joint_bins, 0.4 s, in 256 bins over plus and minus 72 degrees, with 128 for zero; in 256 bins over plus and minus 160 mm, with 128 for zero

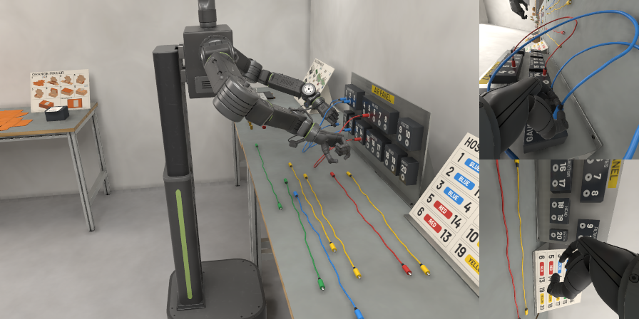R joints 6 81 -45 127 -10 -62 44, 435 -405 174, 30 -67 -68, 93 35 7, 14, tips 14 21 90, 14 58 91, 6 37 62, -8 34 55, -18 33 51. L joints 43 43 -64 75 104 -29 -105, 603 188 91, 62 -5 -78, 0 100 -7, 2, tips 14 -27 90, 16 -47 92, 6 -37 53, -8 -36 47, -18 -35 43. Torso joints 881. Base. Camera 23 -1561 687, 7 92 -38, 99 -10 -5

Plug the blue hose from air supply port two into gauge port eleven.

128 128 128 128 128 128 128 44 128 128 128 128 128 128 128 128 128 128 128 128 128 128 128 128 126 129 125 129 127 126 0 128 133 130 127 123 131 128 128 128 128 128 128 128 128 128 128 128 128 128
